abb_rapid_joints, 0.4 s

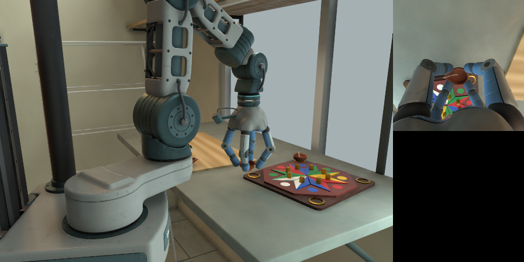R joints -43 10 -3 135 0 48 -33, 403 253 75, 0 0 -100, 42 91 0, 40, tips 0 -29 157, 30 0 157, 0 30 157, -30 0 157. Torso joints 585. Base. Camera 175 -570 368, 10 97 -23, 99 -11 -2
MoveAbsJ [-42.5,9.9,-2.9,134.6,0.0,48.0,-32.7], vmax, fine, tool0;
g_MoveTo 40.1;
Set_thumb [0.0,-29.1,157.2];
Set_index [29.8,0.0,157.0];
Set_middle [0.0,30.0,157.2];
Set_ring [-29.7,0.0,157.3];
Set_torso [584.5];
Set_base [0.0,0.0,0.0];

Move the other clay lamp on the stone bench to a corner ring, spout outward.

MoveAbsJ [-33.3,15.3,3.7,126.6,-0.1,49.7,-27.9], vmax, fine, tool0;
g_MoveTo 25.2;
Set_thumb [0.0,-22.9,155.2];
Set_index [23.3,0.0,154.5];
Set_middle [0.0,21.9,154.2];
Set_ring [-22.2,0.0,154.4];
Set_base [-0.1,0.0,0.0];
